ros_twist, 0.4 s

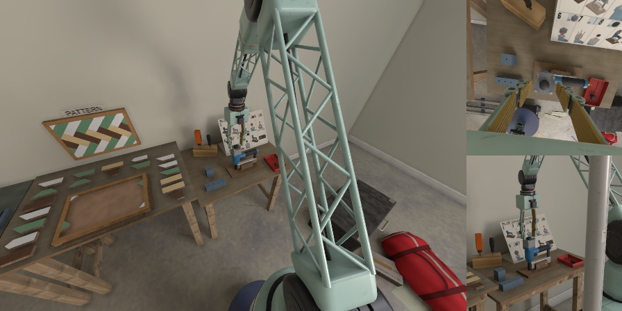R 832 -81 259, 0 0 -100, 15 -99 0, 70. Base. Head -18 41. Camera 61 184 867, 72 -23 -66, -30 -95 0

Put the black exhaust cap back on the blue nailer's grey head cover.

twist: {linear: {x: -0.032, y: -0.005, z: 0.153}, angular: {x: 0.01, y: 0.01, z: 0.00}}
gripper: {position: 0.110}
cmd_vel: {linear: {x: 0.000, y: 0.000}, angular: {z: 0.000}}
head: {pan: 0.00, tilt: 0.00}
